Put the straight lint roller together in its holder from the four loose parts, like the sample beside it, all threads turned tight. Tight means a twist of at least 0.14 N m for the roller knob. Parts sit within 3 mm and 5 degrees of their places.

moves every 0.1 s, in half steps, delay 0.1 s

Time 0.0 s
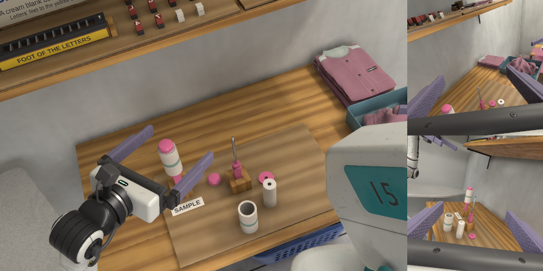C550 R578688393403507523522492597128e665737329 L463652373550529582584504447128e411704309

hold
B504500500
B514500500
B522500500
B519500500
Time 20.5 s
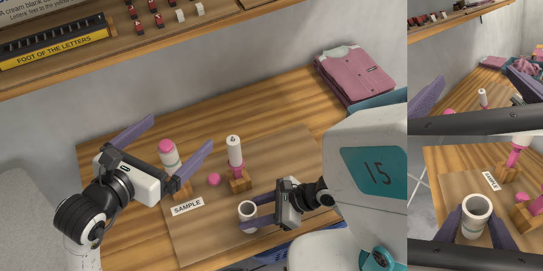C550 R486755385420559512515500599048e590759343 L463652380550529582584504447128e411704316

hold
hold
Re510496512
Re522492525
Re528488534
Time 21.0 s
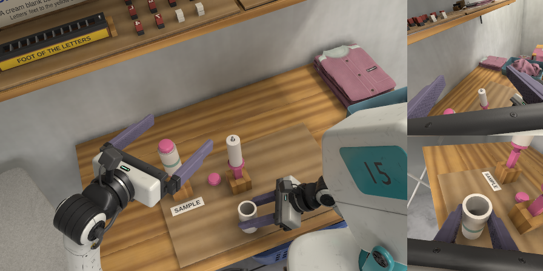C550 R486755385420559512515500599048e591758344 L463652380550529582584504447128e411705316

R499488502
R497464511500496500500
R495438518500494500500
R494416523500492500500
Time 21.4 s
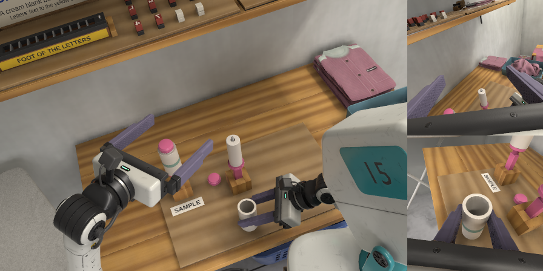C550 R485751386420559511514500599048e593755350 L463652380550529582584504447128e411705316

R494402523500490500500
R493398521500490500500e475428567
R493396521500492500500e495416576
R493396521500494500500e494412568
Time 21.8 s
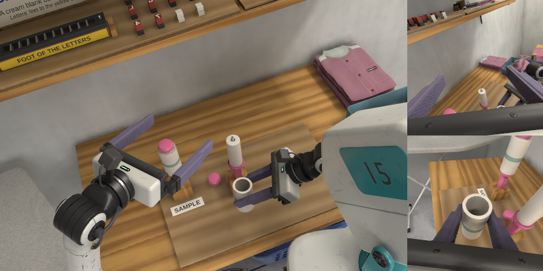C550 R484731391420559506507500600048e587743362 L463652380550529582585504447128e411704316

R493398521500494500500e496408559
R492398523501494502500e491408548
R493400535e483414534
R493410550e480414526
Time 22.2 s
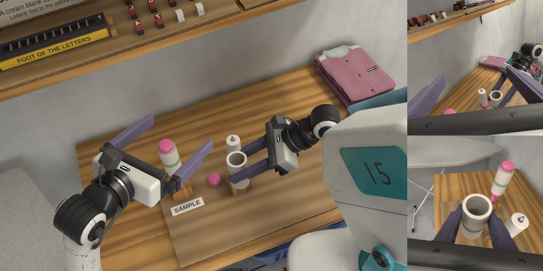C550 R482709396419559502503500600048e586723375 L463652380550529582585504447128e411705316

R491428565e495410526
R494454581502504499500e501422518
R496478582e498444509
R498494565501504502500e495464505
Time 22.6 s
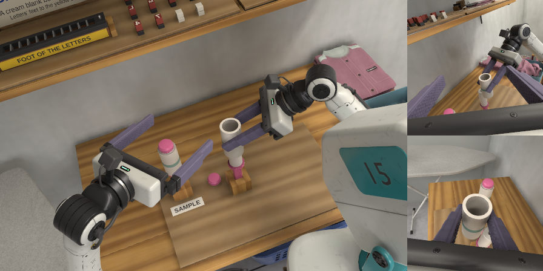C550 R481693409420560502503500600048e583704381 L463652380550529582585504447128e411704316

R500504544e501482504
R500504521e507494502
Re502500501
R500500500
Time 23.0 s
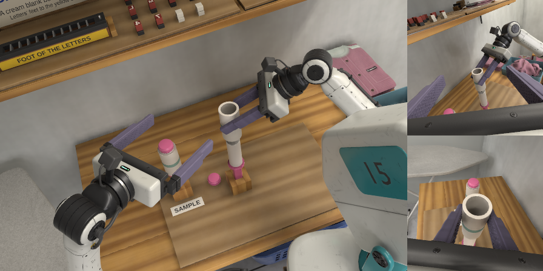C550 R481693419419559503504500600048e583699381 L463652380550529582585504447128e411704316

hold
R500506500
R500520500
R500528500
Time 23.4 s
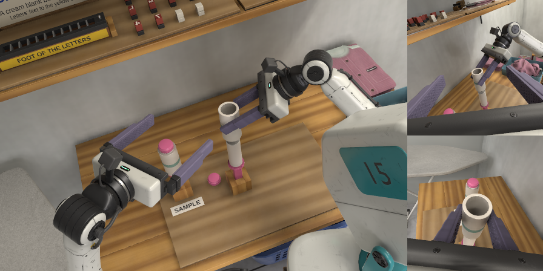C550 R480694419419559504504500600048e583699381 L463652380550529582584504447128e411704316

R500524500
R499520498
R499520498
R500530500
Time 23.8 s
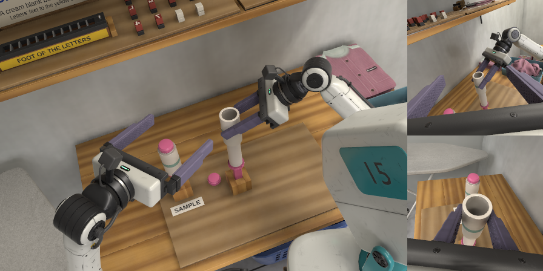C550 R480699419419559504504500600048e584704381 L463652380550529582584504447128e411704316

R500548500
R500562500
R500570500
R500568500
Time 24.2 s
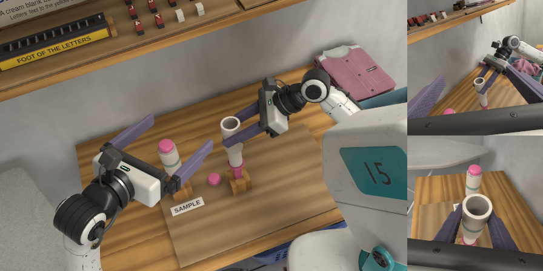C550 R480708419419559504505500600048e585711380 L463652380550529582584504447128e411704316

R500560500
R502548499
R502534499
R500520500
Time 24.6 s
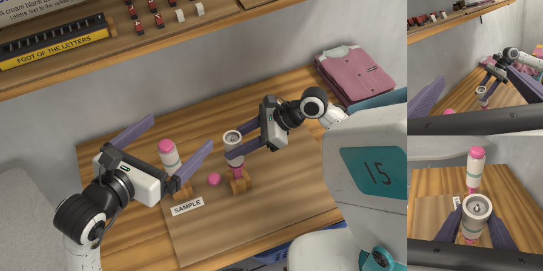C550 R480722419419559504504500600048e587720377 L463652380550529582584504447128e411704316

R500508500
hold
hold
R500502500500500500528
